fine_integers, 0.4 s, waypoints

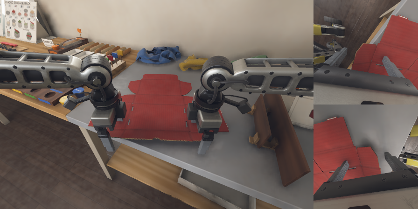R 400 -116 20, 0 0 -100, -100 -1 0, 107. L 400 144 20, 0 0 -100, 100 1 0, 106. Base. Head 2 41. Camera 124 3 376, 75 3 -66, 4 -100 0
40018,-11603,2001,22290,-22138,71,10700,39966,14387,1963,22116,22254,13,10569,0,0,0,363,7148

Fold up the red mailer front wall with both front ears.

40018,-11603,2001,22256,-22114,18,8000,39966,14387,1763,22138,22270,7,7969,-5,3,-2,356,7147
